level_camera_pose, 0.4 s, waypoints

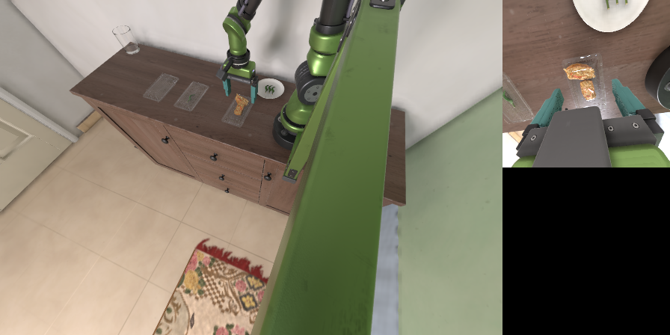R -39 450 528, 0 100 0, 93 0 -37, 94. Camera 525, 0 90 44, 100 0 0
R490612382500600500593500463094

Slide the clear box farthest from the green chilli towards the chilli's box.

R490626382500600500593500463094
